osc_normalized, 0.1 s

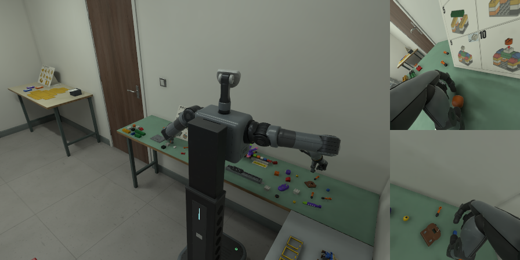R 498 -457 923, -1 0 -100, 91 -42 -1, 13, tips 17 26 107, 26 67 109, 6 44 75, -13 41 67. L 381 728 784, 0 -2 -100, -46 -89 2, 21, tips 17 -21 107, 26 -72 109, 6 -44 75, -13 -40 67. Base. Camera -989 -594 1889, 71 54 -46, 60 -80 0

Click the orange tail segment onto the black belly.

[0.000, 0.000, 0.000, 0.000, 0.000, 0.000, 0.73, 0.000, 0.000, 0.000, 0.000, 0.000, 0.000, 0.000, 0.000, 0.000, 0.000, 0.000, 0.000, -0.001, 0.001, -0.016, 0.000, 0.000, 0.000, 0.56, 0.000, 0.000, 0.000, 0.000, 0.000, 0.000, 0.000, 0.000, 0.000, 0.000, 0.000, 0.000, 0.000, 0.000, 0.000]
